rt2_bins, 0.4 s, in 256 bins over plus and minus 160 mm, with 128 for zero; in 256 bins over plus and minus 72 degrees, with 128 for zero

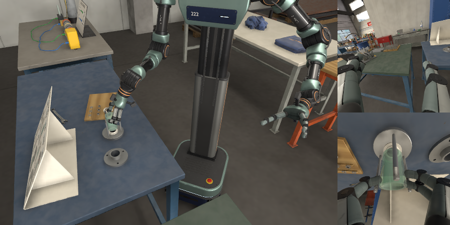R 504 -364 96, 37 -41 -84, 74 67 0, 43, tips 0 -32 131, 12 28 130, -12 27 131. L 468 381 247, 91 -40 -7, -41 -87 -28, 126, tips 0 75 145, 12 -74 147, -12 -74 147. Base. Camera 1235 228 808, -75 -29 -60, -36 93 0

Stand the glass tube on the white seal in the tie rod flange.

0 129 128 119 128 128 128 199 128 128 128 128 128 128 128 128 128 128 128 128 128 128 128 0 128 128 128 128 128 128 128 128 128 128 128 128
